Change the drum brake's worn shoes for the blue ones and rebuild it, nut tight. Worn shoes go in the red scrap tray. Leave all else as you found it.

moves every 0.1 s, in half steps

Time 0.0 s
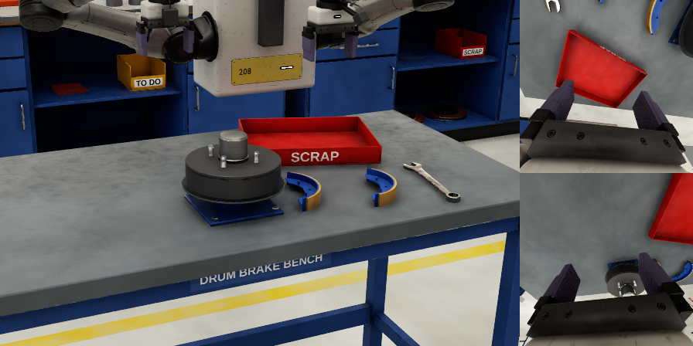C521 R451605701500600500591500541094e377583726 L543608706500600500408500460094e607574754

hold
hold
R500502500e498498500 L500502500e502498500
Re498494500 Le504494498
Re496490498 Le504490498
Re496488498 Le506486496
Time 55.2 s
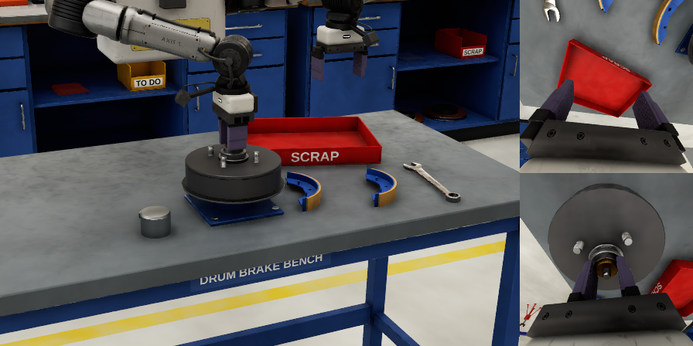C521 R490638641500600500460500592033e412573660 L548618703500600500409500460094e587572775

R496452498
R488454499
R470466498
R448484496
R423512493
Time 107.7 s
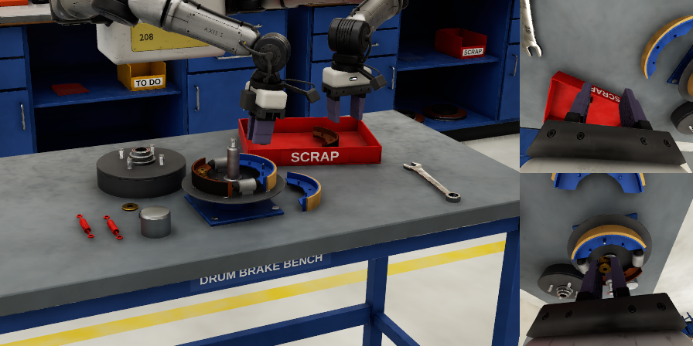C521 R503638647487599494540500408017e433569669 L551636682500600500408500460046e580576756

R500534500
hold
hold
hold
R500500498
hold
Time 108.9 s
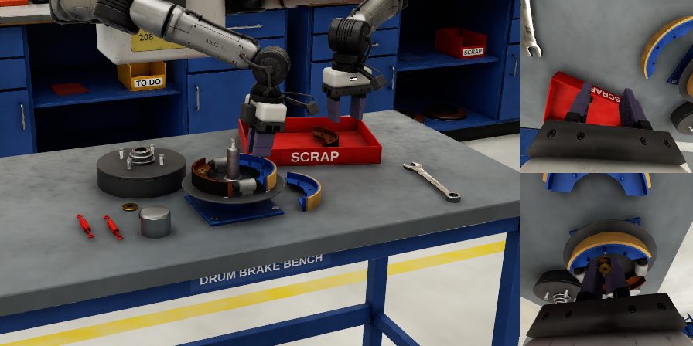C521 R503645647487599494540500408017e434573668 L551636681500600500409500460046e580576756

R500512500
R500512500
R500512500
R500512500
R500510500
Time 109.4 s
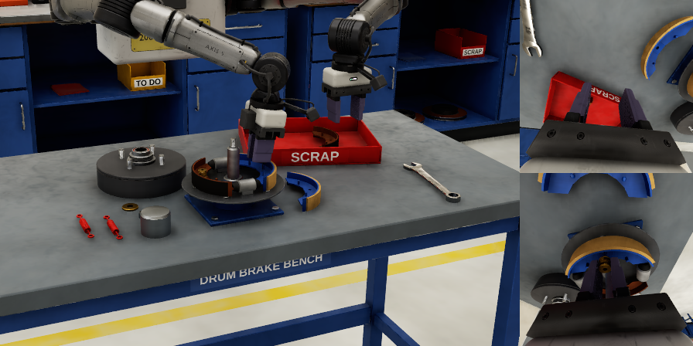C521 R503648647487599494540500408017e434575668 L551636681500600500409500460046e580576756

R500510500
R500510500
R500510500e504502502
R500510500e504502502
R500508500e504500502
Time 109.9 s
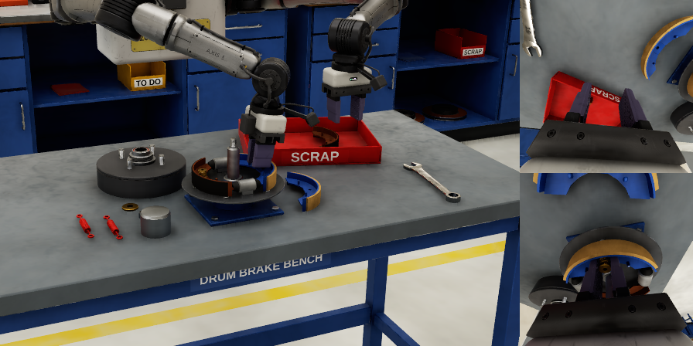C521 R503651647487599494540500408017e435576668 L551636681500600500409500460046e580576756

R500510500
R500510500
R500512500
R498516500
R498518500
R500500502
hold
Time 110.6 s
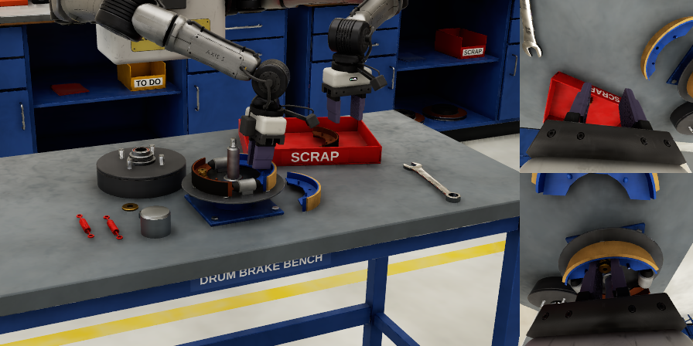C521 R503651647488599494540500408017e435576668 L551636681500600500409500460046e580576756

hold
R500500500
hold
hold
R500500500500500500510
R500500500500500500509
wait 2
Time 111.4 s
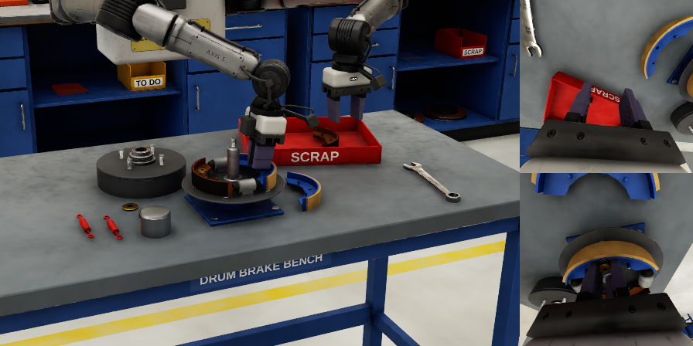C521 R503651647487599494540500408017e435576668 L551636681500600500409500460046e580576756

hold
hold
R500496500
R502484500502500498500
R506476504505500492500
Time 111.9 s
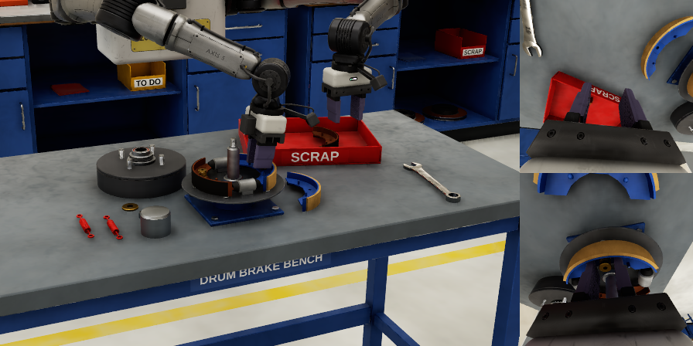C521 R503651647488599494540500408026e435575668 L551636681500600500409500460046e580576756

R514480505509500481500
R517490507508500477500
hold
R502500502502500496500
hold
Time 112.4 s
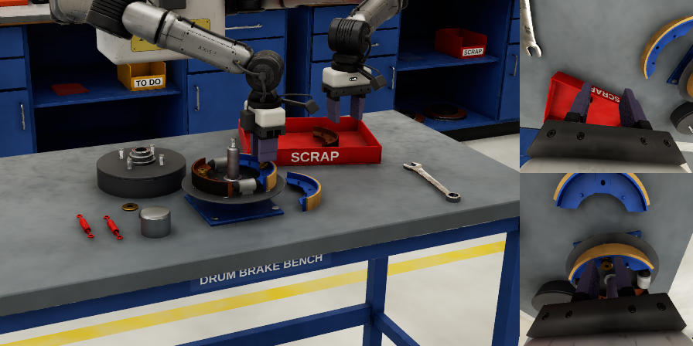C521 R506647649500600500540500408026e430575666 L551636681500600500409500460046e580576756

R500498500500500500483
hold
R500500500
hold
hold
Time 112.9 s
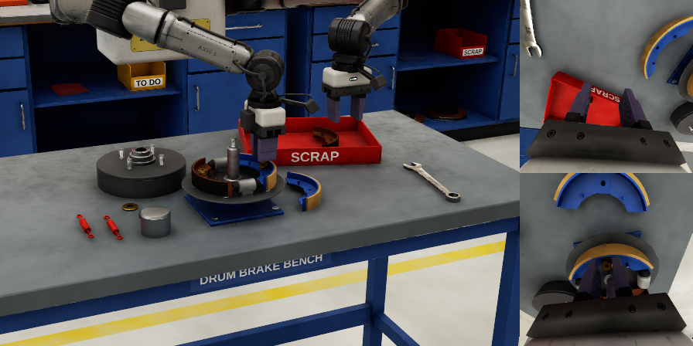C521 R506647649500600500540500408017e430575666 L551636681500600500409500460046e580576756

hold
hold
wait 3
R500502500
R500508500
R500512500
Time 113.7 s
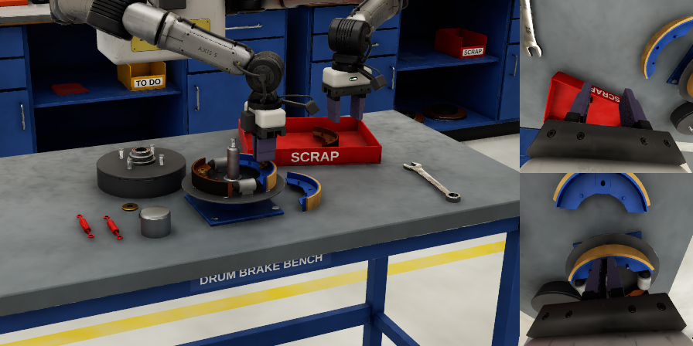C521 R506648649500600500540500408008e430576666 L551636681500600500409500460046e580576756

R500512500
R500512500
R500516500
R500522500
R500526500
R500528500
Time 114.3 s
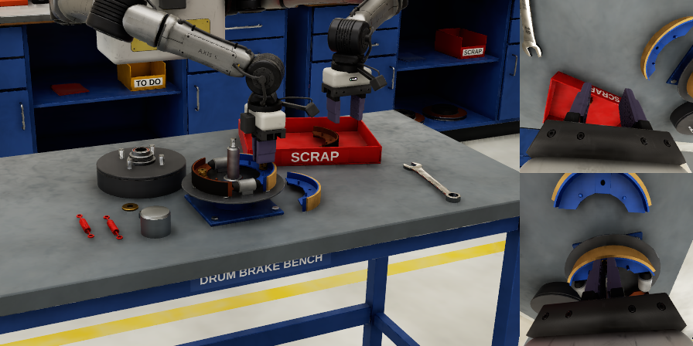C521 R506649648500600500540500408008e431576666 L550636681500600500409500460046e580576756

R502500500
hold
R500500500
hold
hold
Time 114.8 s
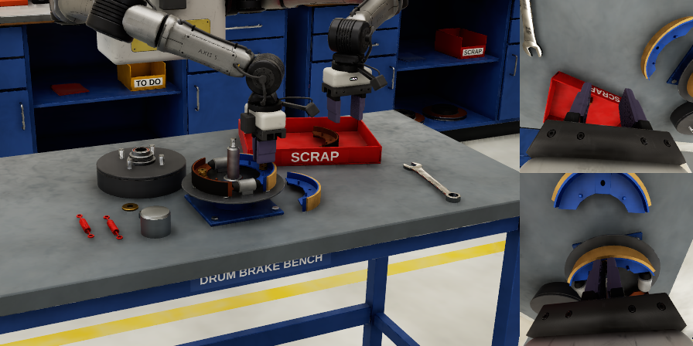C521 R506649648500600500540500408008e431577666 L551636681500600500409500460046e580576756

hold
R500478500500500500523
R498456498500496500500
R492434495502472498500
R483426491502444498500
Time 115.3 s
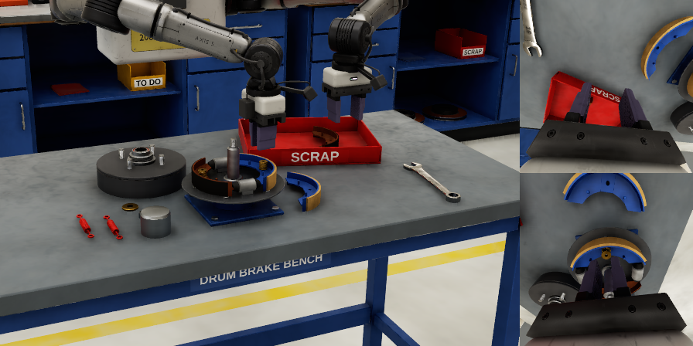C521 R505639648501600500552500415023e428573665 L551636681500600500409500460046e580576756

R477432490500418496500e463464491
R471448488500402496500e461474489
R467464486500396496500e457492485
R467474484500394494500e455500485
R467484484498394494500
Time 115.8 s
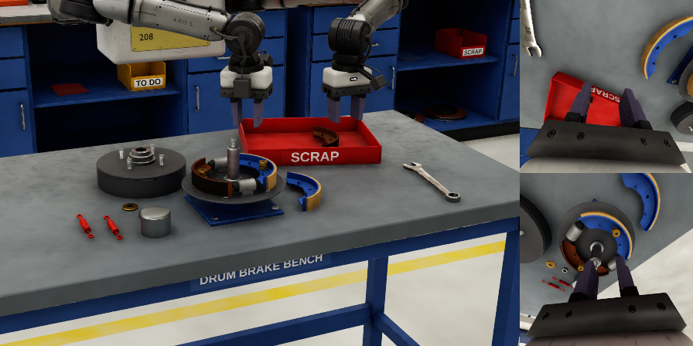C521 R497627644505600502599496488031e417568662 L551636681500600500409500460046e580576756

R465488486498394494500
R465494484496394494500e457510487
R465498484495394492500e457508489
R467504484495394492500
R467508484493394492500
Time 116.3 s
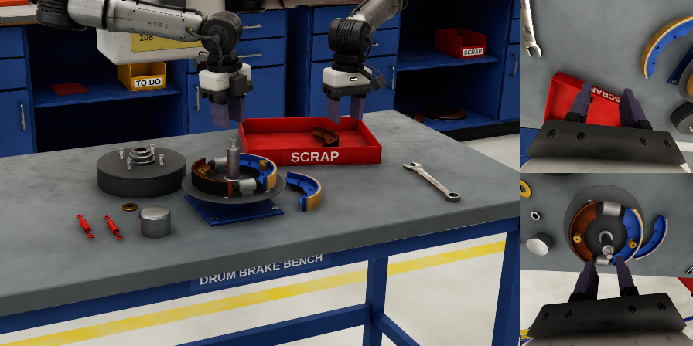C521 R488626641508600504572492569031e406571659 L551636681500600500409500460046e580576756

R467512486491396493500e461522491
R465518486491394493500e461518493
R467524486491396491500e467522492
R471530486491400491500e468526494
R477540490491420493500
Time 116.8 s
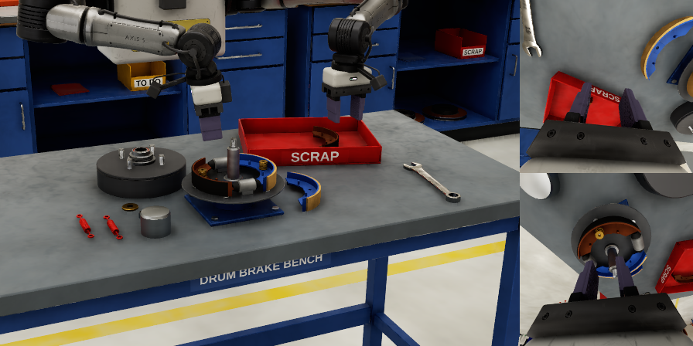C521 R479632637512599505478498598031e396577657 L551636681500600500409500460046e580576756

R485546493494444494500
R492546497498470498500
R498538498
R500524500500498500500
hold
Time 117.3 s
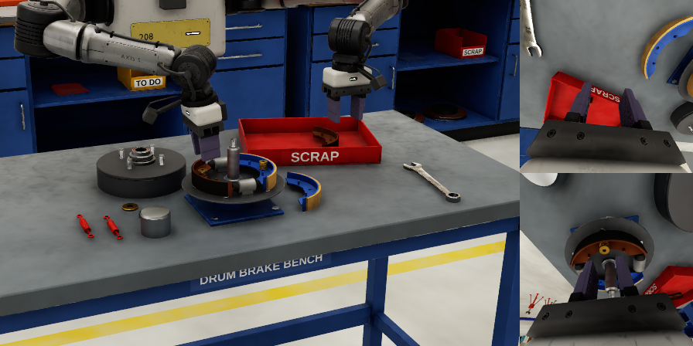C521 R478642636513599506460500592031e394583656 L551636681500600500409500460046e580576756

hold
hold
hold
R500516500
R498534498
R498544500
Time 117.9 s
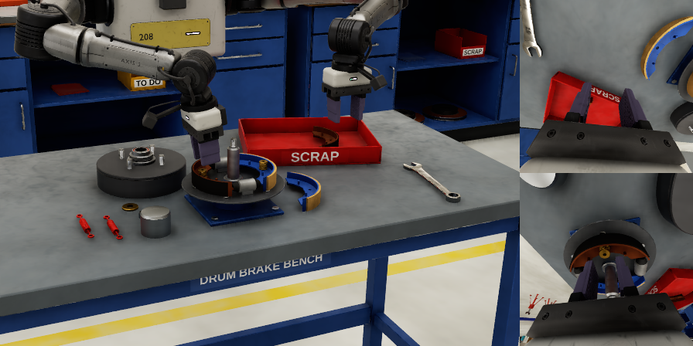C521 R477644636513599506460500592031e394586656 L551636681500600500409500460046e580576756

R500538500
R500528500
R500516500
R500508500e502498500
hold
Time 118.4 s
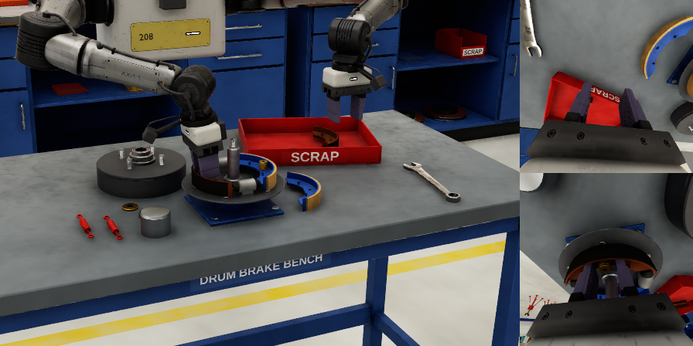C521 R477652636513599506460500592031e395589656 L551636681500600500409500460046e580576756

hold
R500500500500500500470
hold
hold
hold
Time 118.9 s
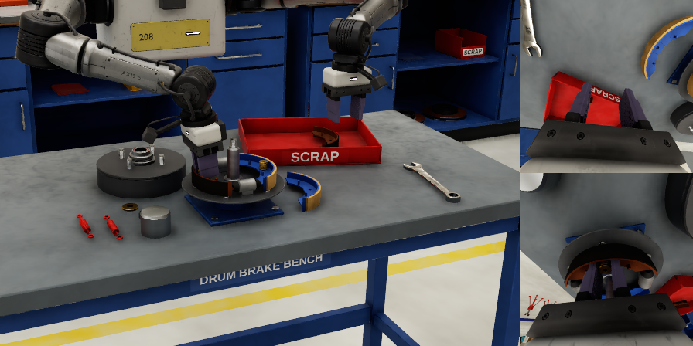C521 R477652636513599506460500592018e395588656 L551636681500600500409500460046e580576756

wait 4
R500494500
R500488500
R500484500
R500478500
R500482500
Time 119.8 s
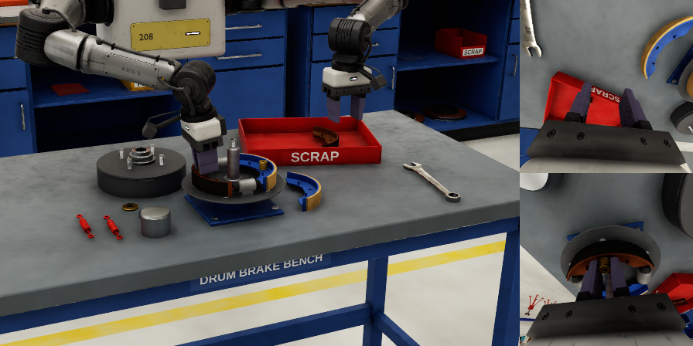C521 R477649636513599506460500592017e395587656 L551636681500600500409500460046e580576756

R500478500
R500476500
R500476500
R500484500
hold
